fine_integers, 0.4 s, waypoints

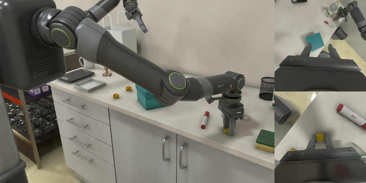R 480 -632 13, 0 0 -100, 74 68 0, 31. L 622 -171 369, -5 -54 -84, -88 -38 30, 58. Camera -450 -821 571, 77 51 -39, 53 -84 -5
48024,-63235,1332,12599,28739,-31,3073,62230,-17143,36909,22311,-13447,3369,5751

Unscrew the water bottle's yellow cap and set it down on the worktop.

47950,-63198,1131,12607,28742,-41,5169,62212,-17150,36912,22309,-13446,3365,5751
